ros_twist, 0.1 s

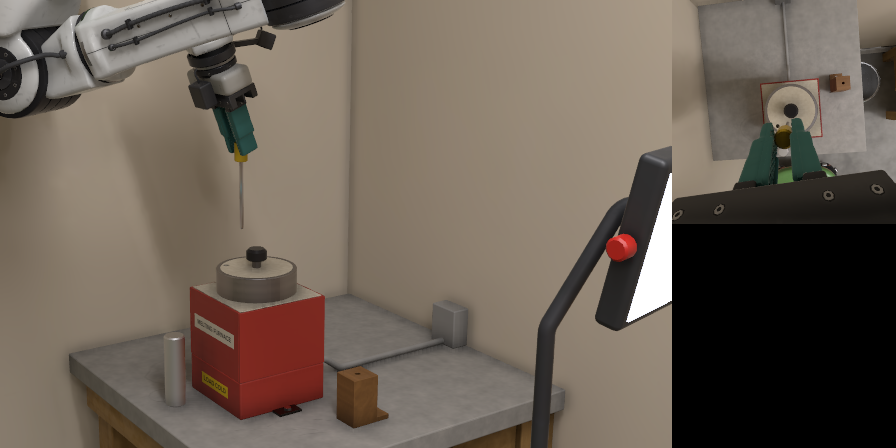R 664 48 402, 35 3 -94, 10 -100 1, 18. Base. Camera -173 -1368 713, 56 79 -26, 82 -58 1

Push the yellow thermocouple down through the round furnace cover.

twist: {linear: {x: -0.034, y: 0.066, z: -0.088}, angular: {x: 0.01, y: 0.00, z: 0.09}}
gripper: {position: 0.000}
cmd_vel: {linear: {x: 0.000, y: 0.000}, angular: {z: 0.00}}
